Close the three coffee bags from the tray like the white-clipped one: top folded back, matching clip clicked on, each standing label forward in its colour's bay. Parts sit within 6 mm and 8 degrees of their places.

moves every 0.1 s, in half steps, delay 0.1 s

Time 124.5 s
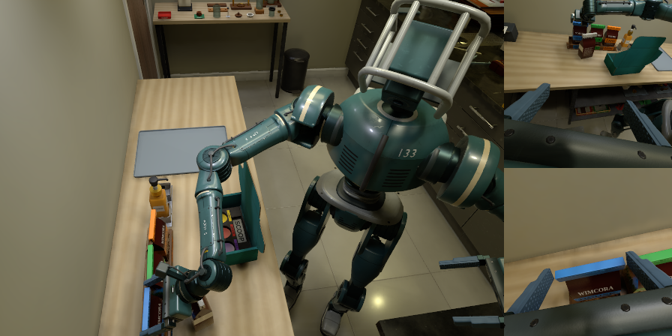C545 R445702329423563489485500599110e480657409 L608662325415551514516500599110e703679354

R526420504
R538412506
R553412507
R566426508
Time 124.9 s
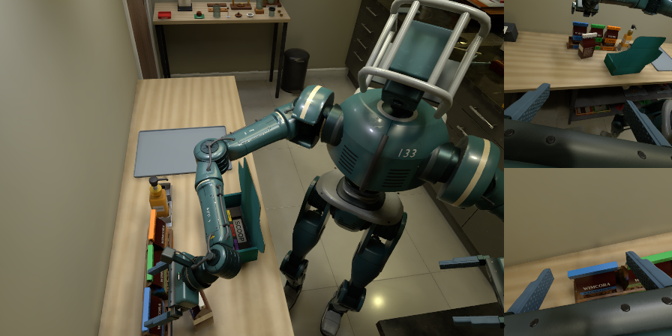C545 R452684330423563488485500599110e479649410 L608662325415551514516500599110e703679354

R577452510e507478488
R577480510e507486488
R563508509
R541520505
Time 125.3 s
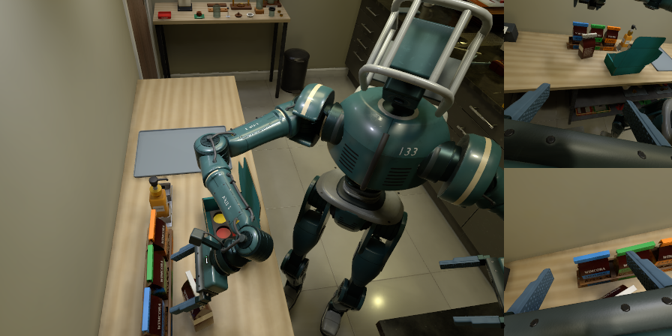C545 R468675333423563488485500599110e481647407 L608662325415551514516500599110e703679354

R516512502
R504506501500500500500
hold
hold
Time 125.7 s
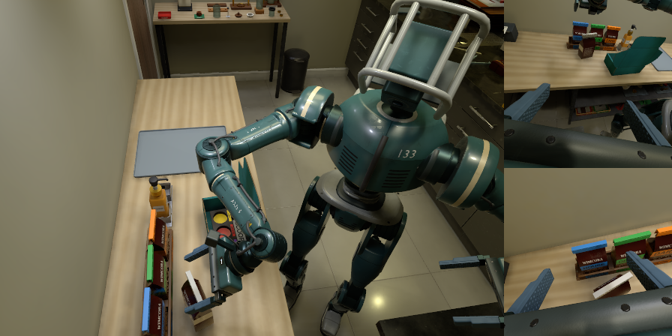C545 R472677333423563488485500599110e481648407 L608662325415551514516500599110e703679354

hold
hold
hold
hold
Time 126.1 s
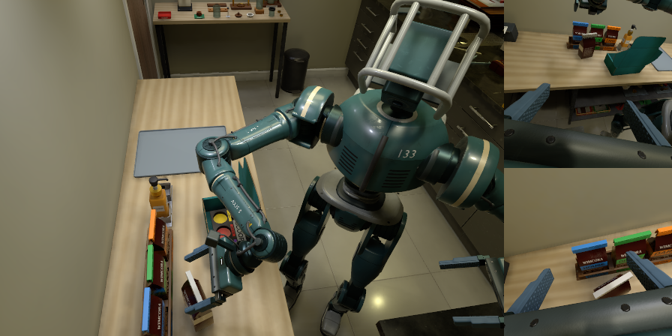C545 R472677333423563488485500599110e481648407 L608662325415551514516500599110e703679354

hold
hold
hold
hold
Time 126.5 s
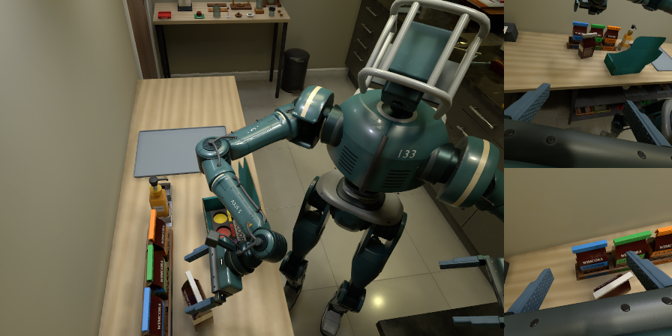C545 R472677333423563488485500599110e481648407 L608662325415551514516500599110e703679354

done
